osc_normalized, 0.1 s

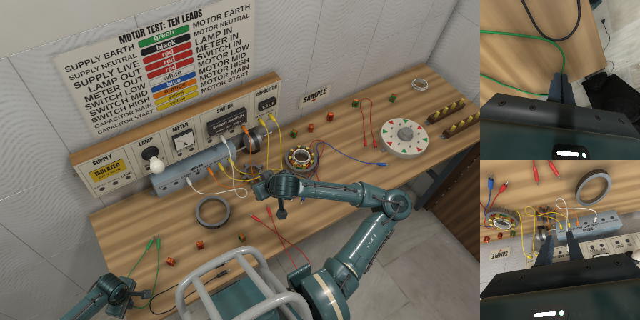R 431 -276 245, 57 0 -82, -1 100 -1, 26. L 365 250 15, 1 0 -100, -74 68 -1, 2. Base. Camera -76 72 1288, 50 -27 -83, -48 -88 -1

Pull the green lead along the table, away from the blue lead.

[-0.001, 0.036, -0.012, 0.000, 0.000, 0.000, 0.53, 0.000, 0.000, 0.000, 0.000, 0.000, 0.000, 0.53, 0.000, 0.000, 0.000]
